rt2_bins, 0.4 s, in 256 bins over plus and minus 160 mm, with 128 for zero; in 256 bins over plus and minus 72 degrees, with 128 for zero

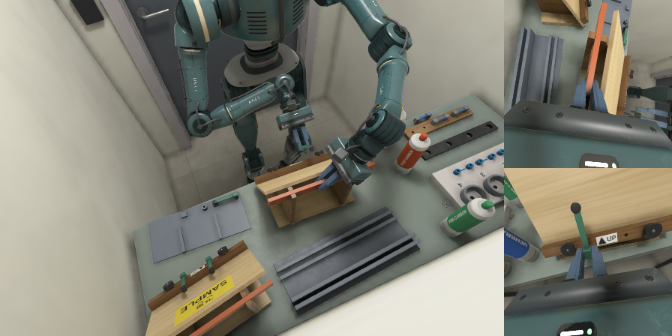R 390 -31 89, 82 -5 -57, -7 -100 -1, 15. L 579 -84 194, -4 -58 -81, -100 6 1, 9. Base. Camera 839 -321 842, -51 12 -86, 38 92 -10

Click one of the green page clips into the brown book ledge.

0 133 128 125 128 128 128 255 128 128 128 128 128 128 255 128 128 128
